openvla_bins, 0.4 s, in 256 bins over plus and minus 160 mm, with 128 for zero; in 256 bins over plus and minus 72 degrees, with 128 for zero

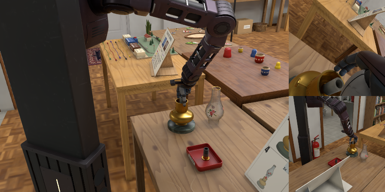R 172 19 1179, 5 90 44, -12 -43 90, 64, tips 12 1 104, 20 78 105, 5 78 106, -9 34 56, -18 32 50. Base. Camera 684, -5 -90 -44

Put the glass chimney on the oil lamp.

145 83 109 128 119 124 203 128 128 128 128 128 128 128 128 128 128 128 128 128 128 128 128 128 128
